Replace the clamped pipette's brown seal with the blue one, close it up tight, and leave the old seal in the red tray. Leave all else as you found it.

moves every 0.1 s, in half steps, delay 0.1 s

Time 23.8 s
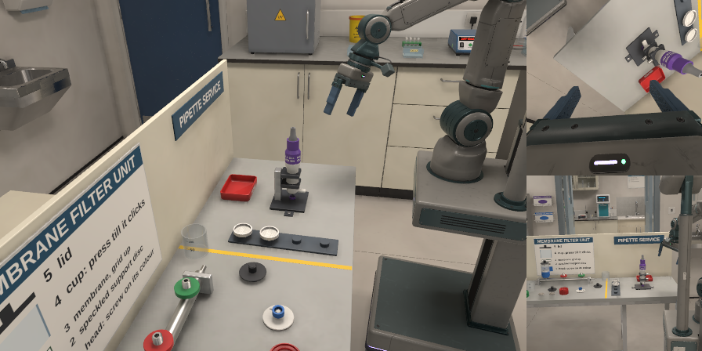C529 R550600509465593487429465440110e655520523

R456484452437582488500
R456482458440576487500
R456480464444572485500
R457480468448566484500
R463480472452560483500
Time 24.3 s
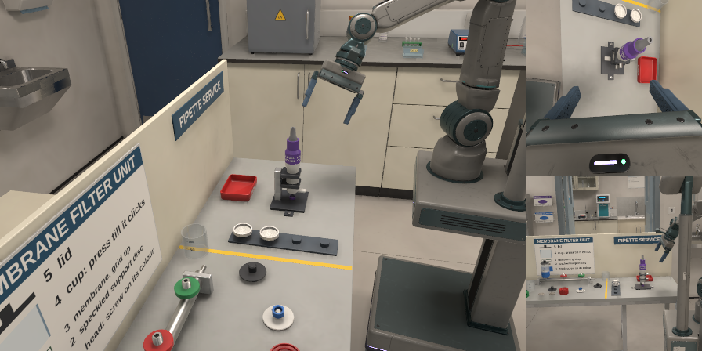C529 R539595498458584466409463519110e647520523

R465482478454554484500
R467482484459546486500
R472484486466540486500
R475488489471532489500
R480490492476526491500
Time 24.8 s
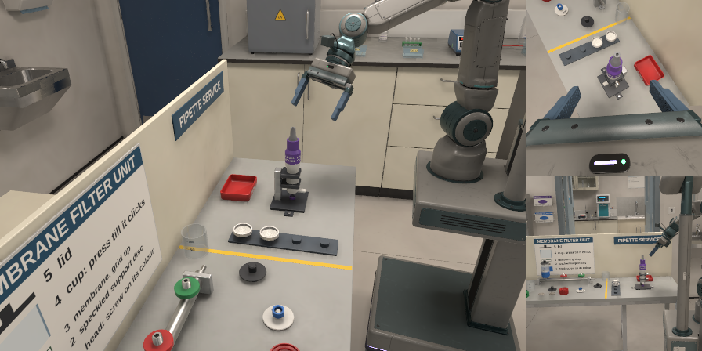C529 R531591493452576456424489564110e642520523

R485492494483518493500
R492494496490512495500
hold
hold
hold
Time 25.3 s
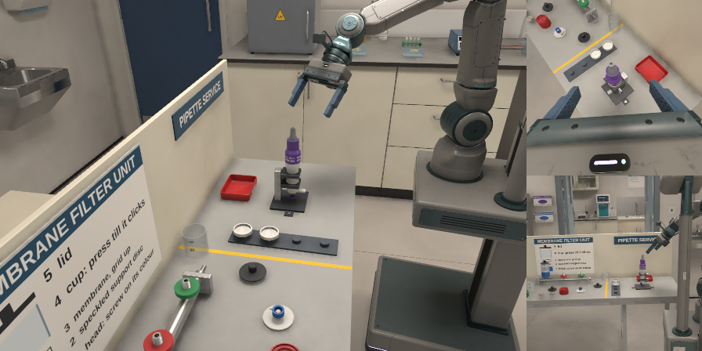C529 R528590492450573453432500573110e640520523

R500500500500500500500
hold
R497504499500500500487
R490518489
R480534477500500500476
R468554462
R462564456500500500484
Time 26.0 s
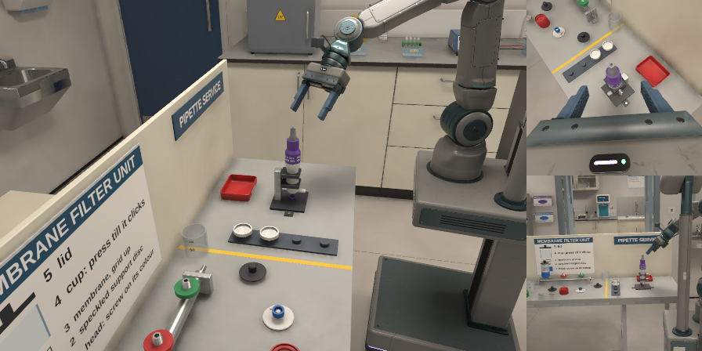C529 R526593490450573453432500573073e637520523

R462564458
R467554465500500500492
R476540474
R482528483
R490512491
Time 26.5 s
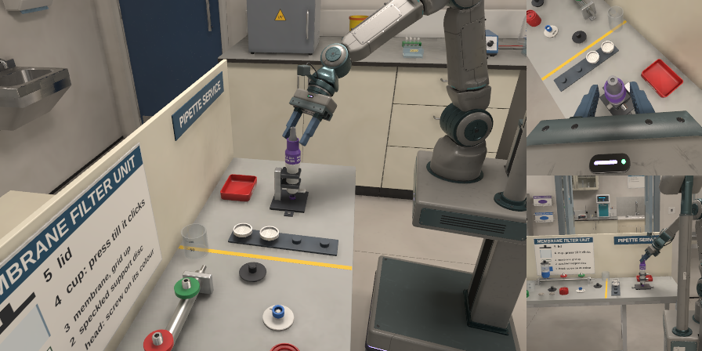C529 R517607481450573453432500573049e623523521

hold
hold
R501500502500500500460
R501500502500500500460
R500500500500500500460
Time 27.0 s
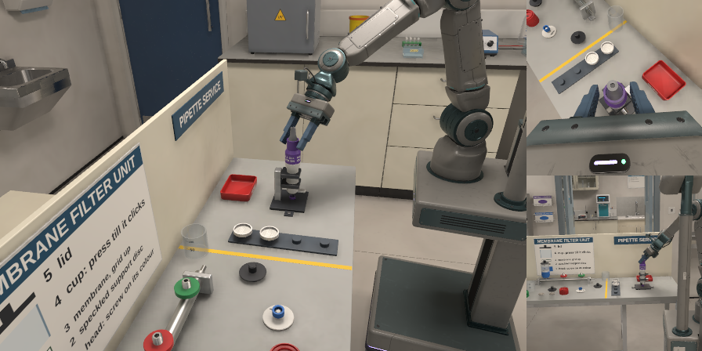C529 R516609480450573453432500573040e621524521

hold
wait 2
R500486500
R500472500
R500456500
R503454501
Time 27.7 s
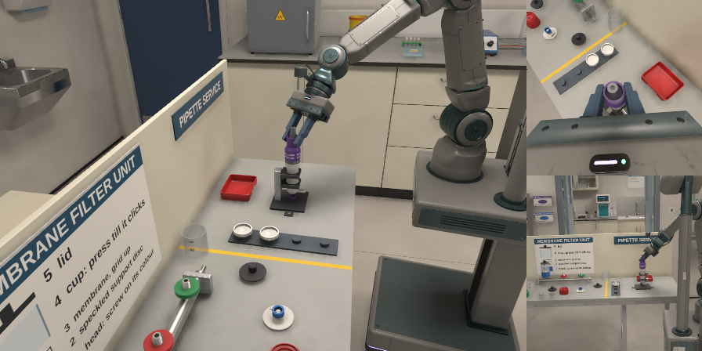C529 R516605480450573453432500573030e622523521

R499442503
R501424502
R500406500
R500404500
R501418510
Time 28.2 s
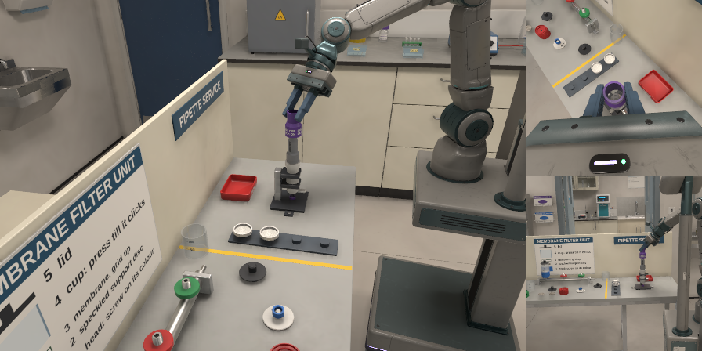C529 R516587480450573453432500573030e628522521

R503444522498502501500
R505484547498506501500
R509520569500508500500
R514552584500510500500
R515570586500514500500
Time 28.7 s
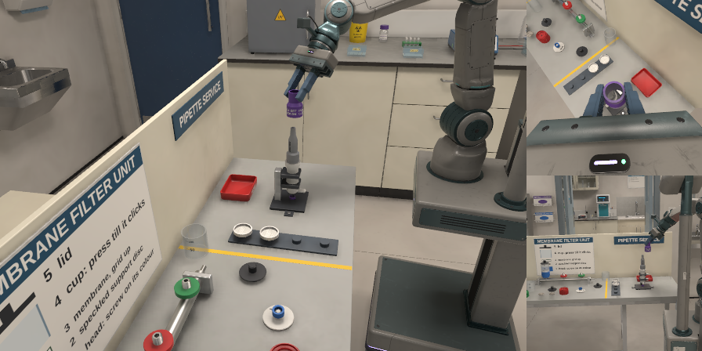C529 R518581490448573455435500576030e633521522

R514584584500516500500
R513588580502516499500
R511594576502516499500
R511598568500518500500
R510604560500516500500
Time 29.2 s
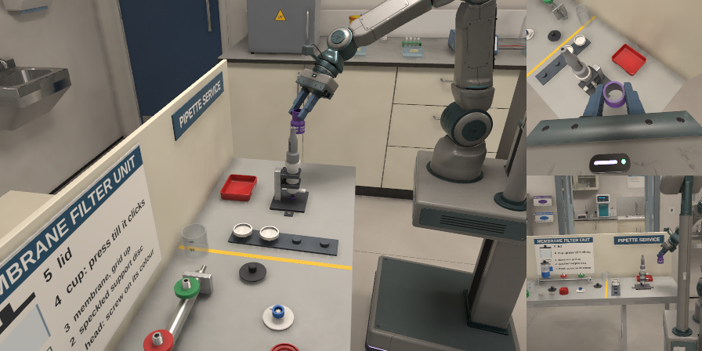C529 R522602510442573462445500584030e634521524

R507606552502516499500
R505606540502514499500
R505602528500510500500e438516504
R504582518500506500500
R503556508500504500500
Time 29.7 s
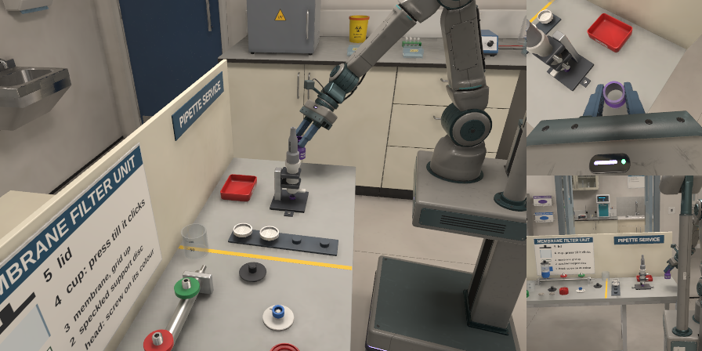C529 R523628521439573469456500590030e621523527

R501528502
hold
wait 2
R500498500
hold
R500506500
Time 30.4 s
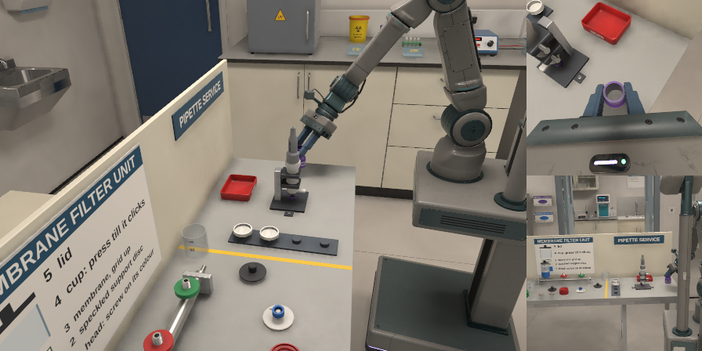C529 R523634521438573470457500590030e616525527

R500518500
R500528500
R500528500
R502524499
R502520499
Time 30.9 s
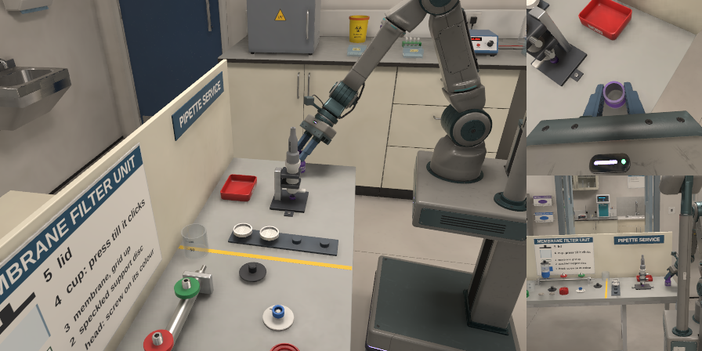C529 R523639521438573470457500590030e612527527

R500514500
hold
hold
R501502502500500500525
hold
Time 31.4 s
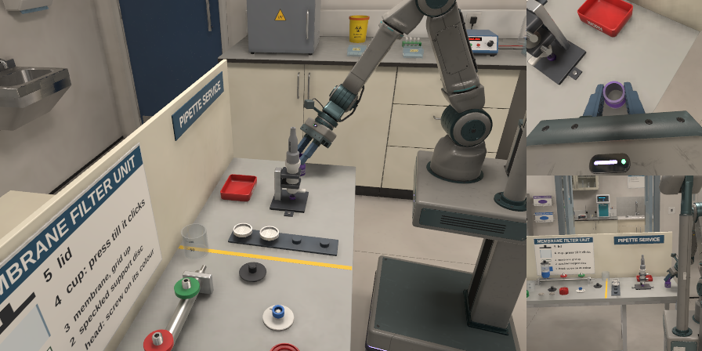C529 R523641521438573470457500590035e610527527

hold
hold
R500496500
R500480500
R499460498
R499438496502500495500
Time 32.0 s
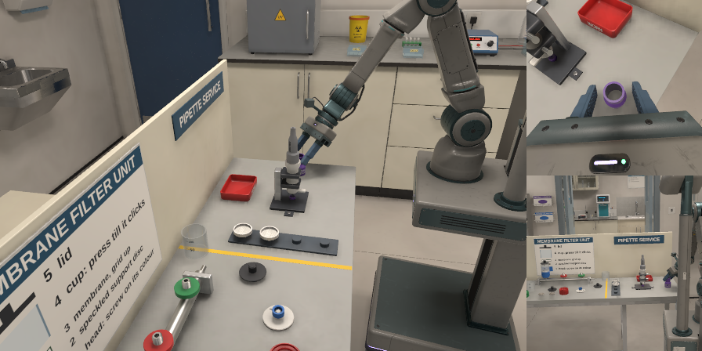C529 R523640521438573470457500590055e611527527

R499424490506498492500
R496422482508498487500
R497426473509498482500e543488471
R495430466510500480500e533492466
R495426455514500474500e521496468
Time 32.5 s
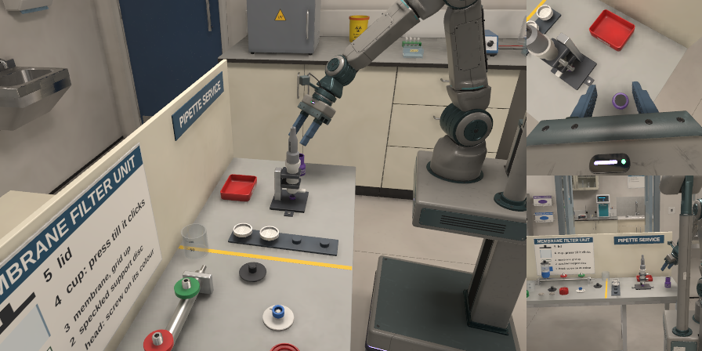C529 R523621517446580473455500589055e623523524

R495420449517500469500e507500470
R493418441519498464500
R492420435521500463500
R491424429523500462500
R491430425521500463500
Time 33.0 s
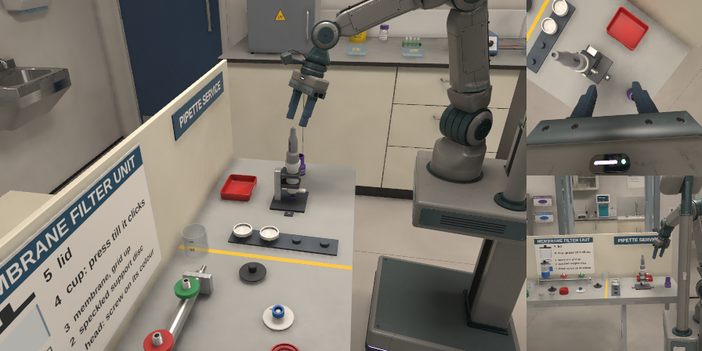C529 R521601503471595486455500589055e623523516

R489438417518498466500
R488452415513498470500
R490484427511498477500
R494518445507498483500
R498538469503500490500
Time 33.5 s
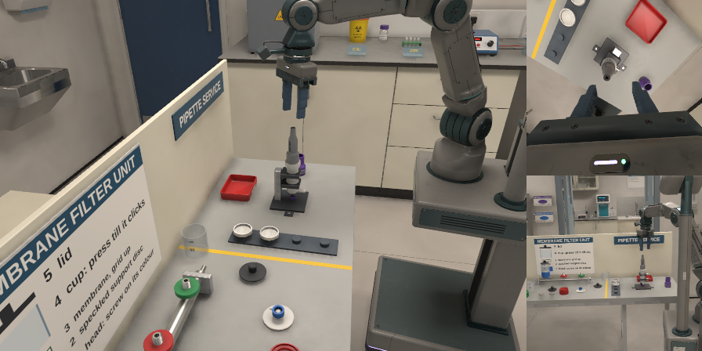C529 R518590484496600499453499588055e607531503

R498540488500500494500
R500526500
R501512502
hold
hold
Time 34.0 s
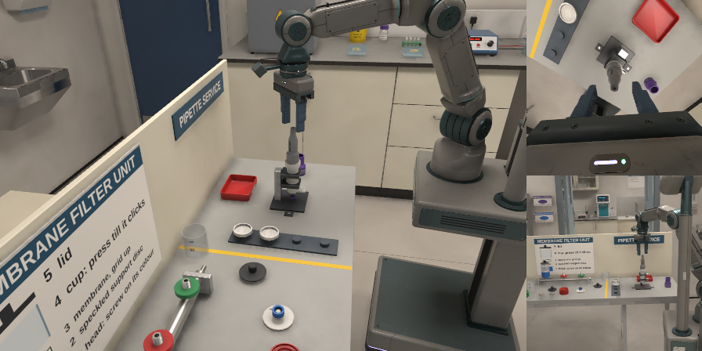C529 R518596481500600500453500588055e603534499

hold
R498516501500504500497
R500536500500508500494
R500560500500514500500
R500570500501516502500
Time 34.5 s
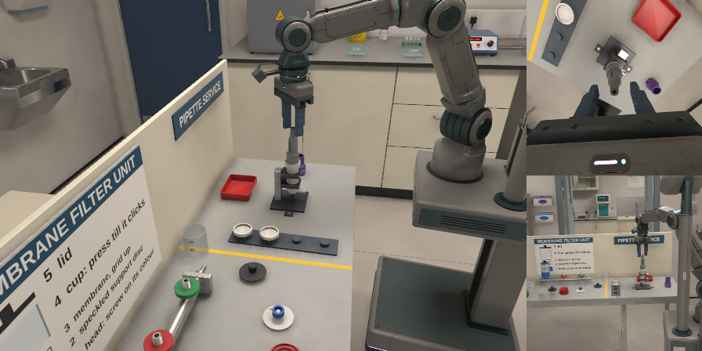C529 R518601481500600500456501590049e603535499

R501568502501514502500
R500556500500508500497
R500542500
R500530500
R501516502
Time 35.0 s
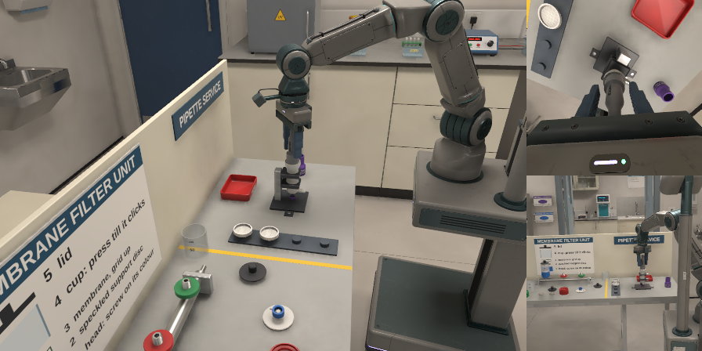C529 R518615481500600500464500593046e601536497

R501506502
hold
R500500500500500500460
R500498500500500500460
R500498500500500500465
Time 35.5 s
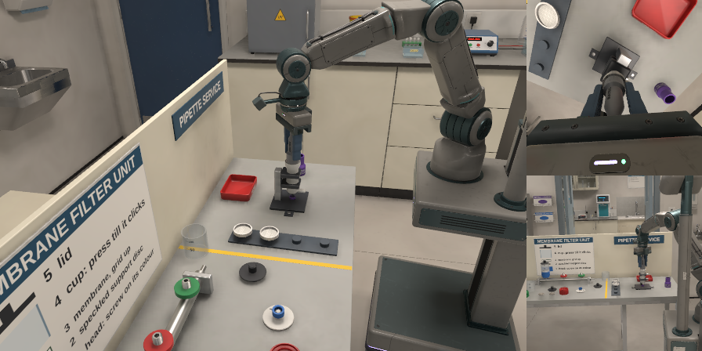C529 R518616481500600500464500593035e601536497

hold
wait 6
R500498500500468500500
R500496500500434500500
R500496500500402500500
R500496500500388500500
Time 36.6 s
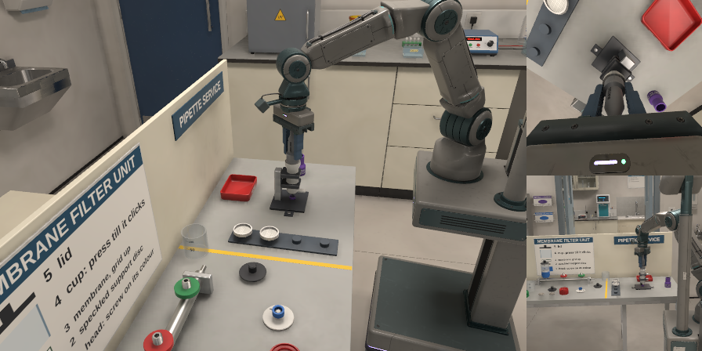C529 R518616481500600500439500580032e601536498

R500498500499380498500
R500498500499380498500
R500498500499380498500
R500498500499380498500
R500498500499380498500
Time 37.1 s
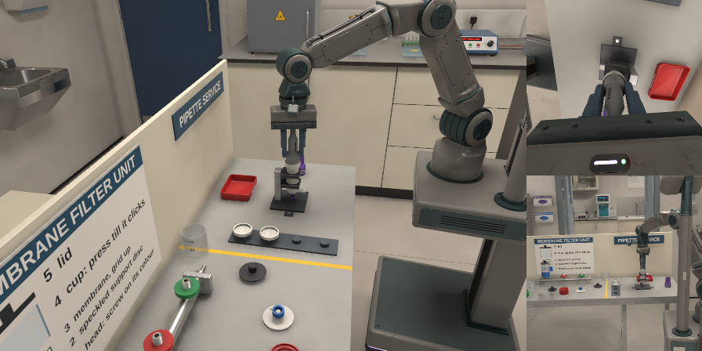C529 R518616481500600500401500489032e599535503

R500498500499380498500
R498498501499378498500
R498498501499378498500
R498498501499380498500
R498498501499380498500
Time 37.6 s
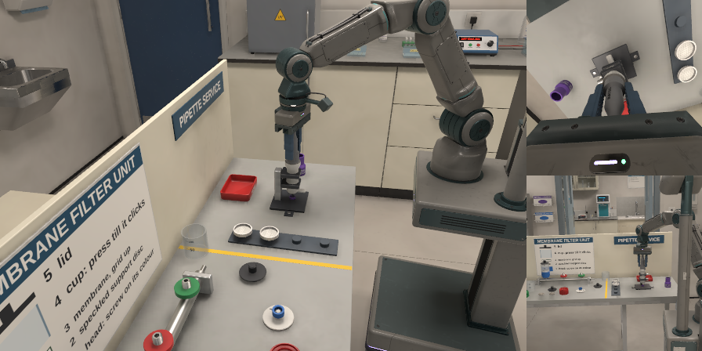C529 R518616481500600500459500409032e598535509

R498498501500380500500
R498498501500380500500
R498498501500380500500
R498496501500380500500
R498496501500380500500
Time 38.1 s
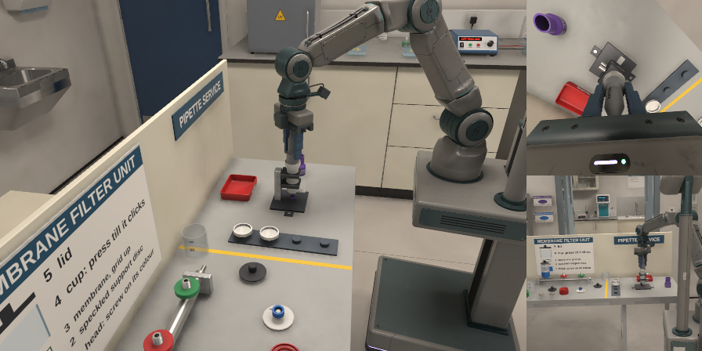C529 R518616481500600500558500418032e595536514

R498496501498378501500
R498496501498378501500
R500496500500380500500
R500496500500380500500
R500496500498380501500
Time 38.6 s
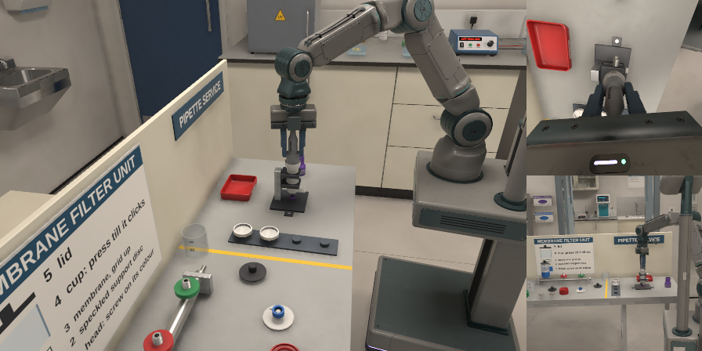C529 R518616481500600500600500509032e593537520

R500496500498380501500
R500496500500380500500
R500496500500380500500
R500496500498380501500e488508521
R500496500498380501500
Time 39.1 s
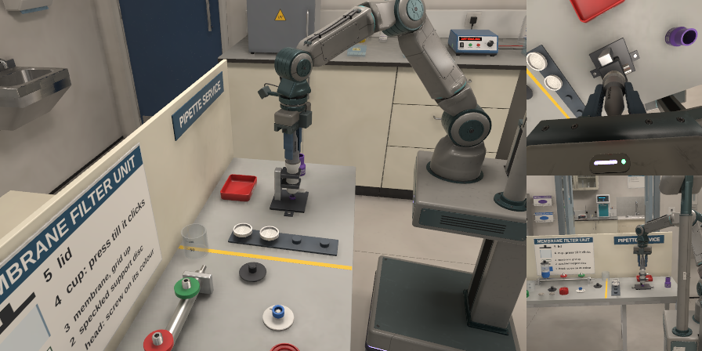C529 R518616481500600500543500590032e590539526

R500496500498382501500
R500496500498392501500
R500496500498410501500
R500496500500446500500
hold
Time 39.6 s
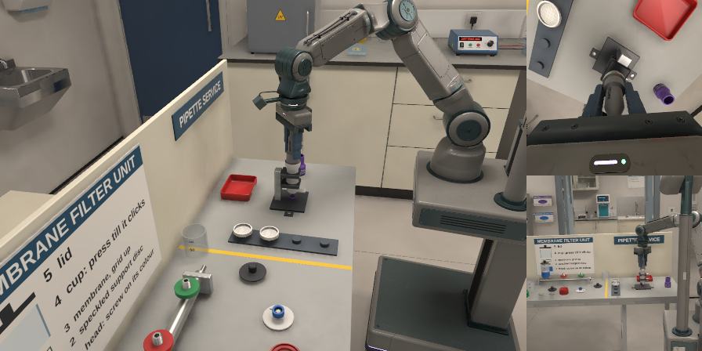C529 R518616481500600500456499590032e587542532

hold
hold
R500496500498500501514
hold
R500496500499500498500
R500500500
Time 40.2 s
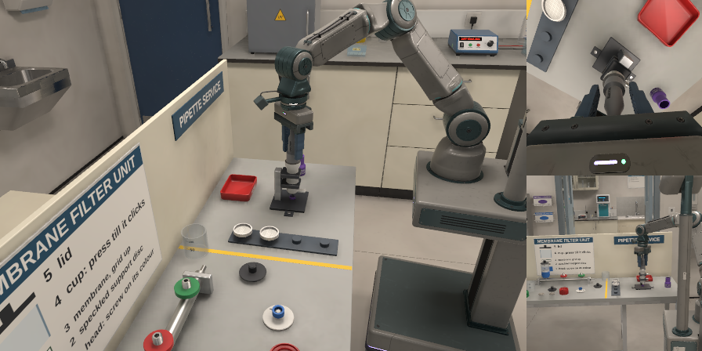C529 R518616481499600500453500588046e587542533

R500502500500518500500
R501502502500548500500
R502500499500580500500
R500500500502604499500
R502500499502616499500
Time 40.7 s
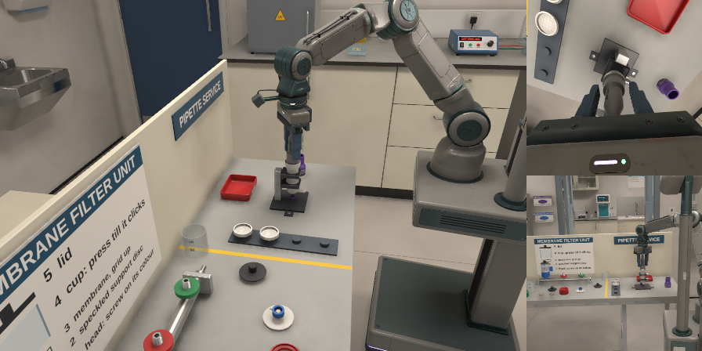C529 R517616481500600500480500598046e588541531

R500500500500620500500
R500500500500620500500
R501500502500620500500
R500500500502620499500
R500500500502620499500
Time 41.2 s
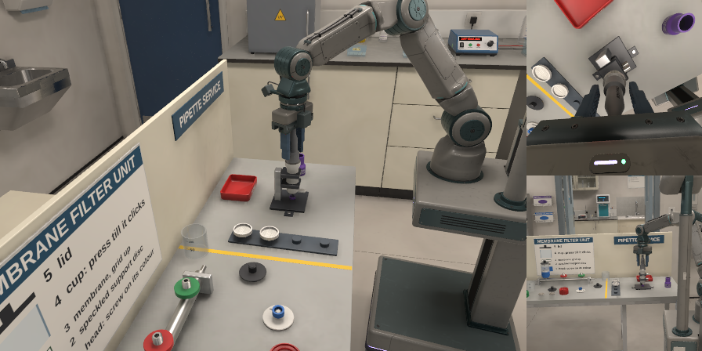C529 R518616481500600500573500568046e592538524

R500500500500620500500
R500498500500620500500
R501500502500620500500
R500500500502620499500
R500500500502620499500
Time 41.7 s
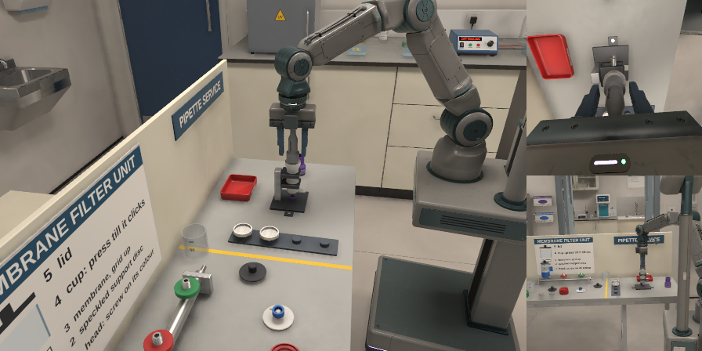C529 R517616481500600500596500471046e594536518

R500498500500620500500
R500500500500620500500
R503500501500620500500
R500500500500620500500
R500500500500620500500
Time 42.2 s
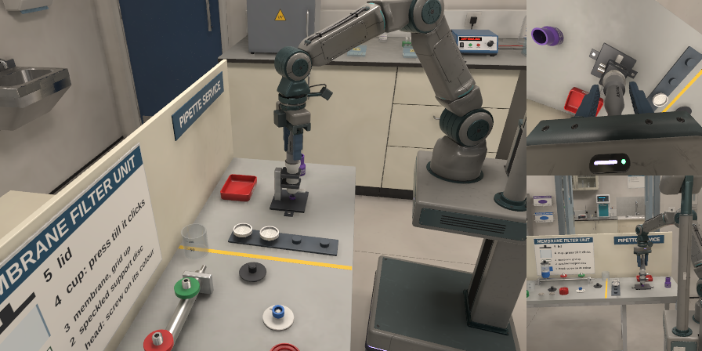C529 R518616481500600500534500406046e596536512

R500500500502620499500
R500500500502620499500
R500500500501622502500
R501500502501622502500
R502500499500620500500
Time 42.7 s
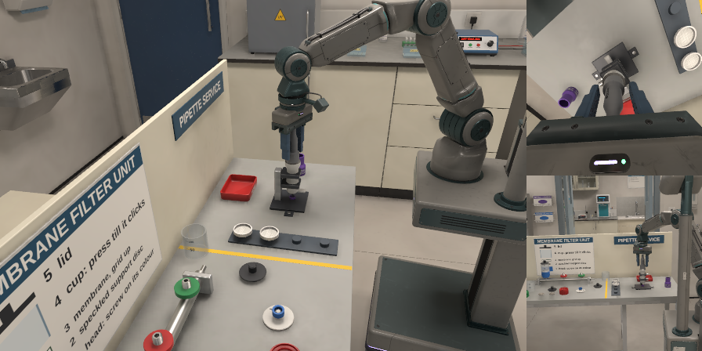C529 R517616481500600500428500430046e598535507

R500500500500620500500
R498500501500620500500
R500500500501620502500
R500500500500620500500
R502500499502620499500
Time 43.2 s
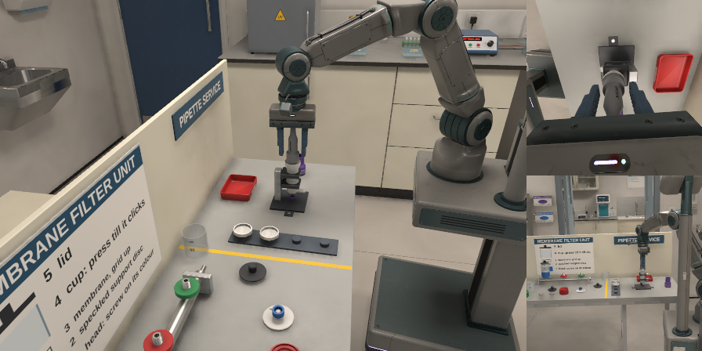C529 R517616481500600500404500527046e600536501

R501500502500612500500
R500500500501600502500
R501500502501572502500
R500498500500536500500
R500500500500510500460
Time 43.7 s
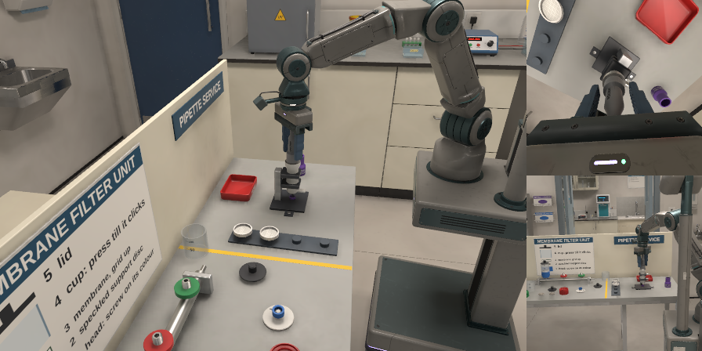C529 R518616481500600500460500592046e601536497

R500500500500500500460
R500500500500500500467
hold
R500500500500482500500
R500500500500450500500
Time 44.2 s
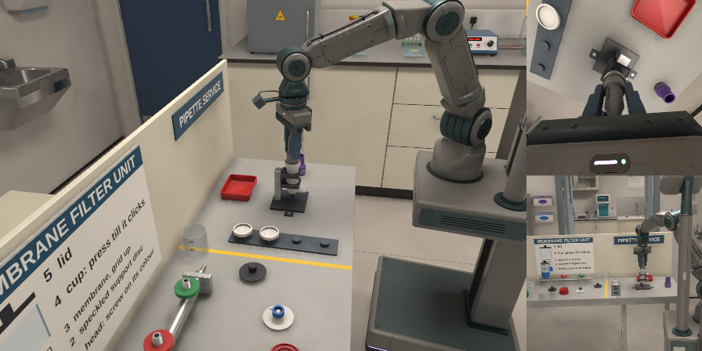C529 R518616481500600500464500593033e601536496

R500500500500418500500
R501500502500396500500
R501500502500386500500
R501500502499380498500
R501500502499380498500
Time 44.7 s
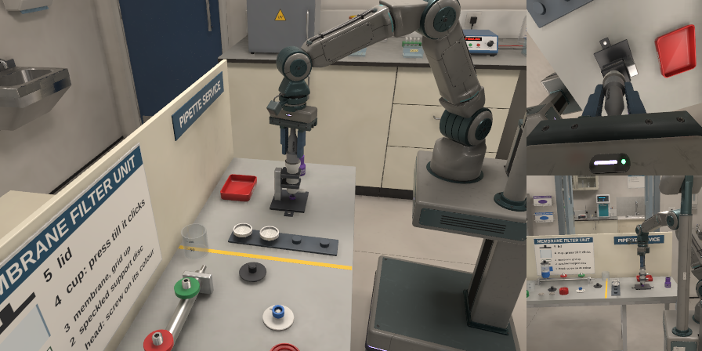C529 R518616481500600500408500540033e600536500

R500502500500380500500
R500502500500380500500
R498502501499380498500
R498502501499380498500
R498502501500380500500
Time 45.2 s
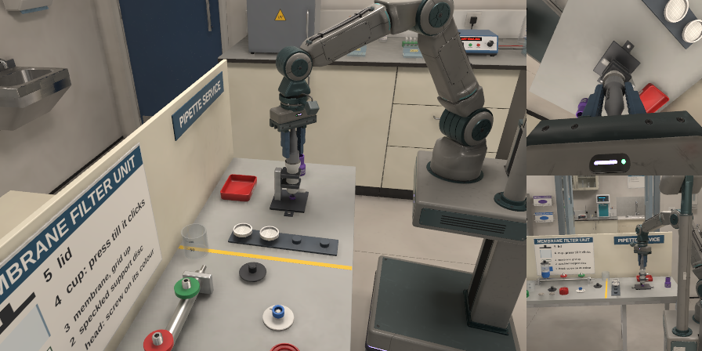C529 R518616481500600500419500441033e599535506

R498502501500378500500
R498502501500378500500
R498502501500380500500
R498502501500380500500
R498502501500380500500
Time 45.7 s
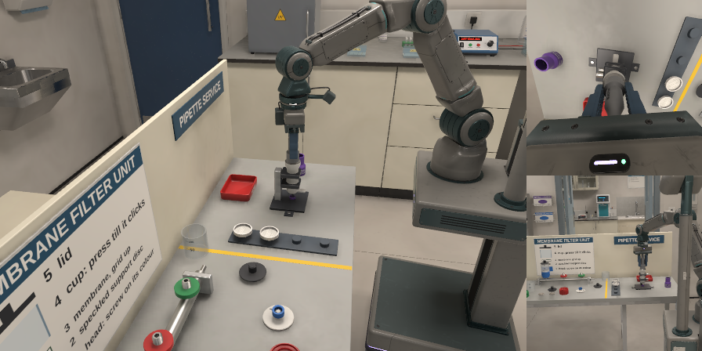C529 R518615481500600500499500400033e597535511

R498502501500380500500
R498502501500380500500
R497502499500378500500
R497502499500378500500
R497502499500380500500
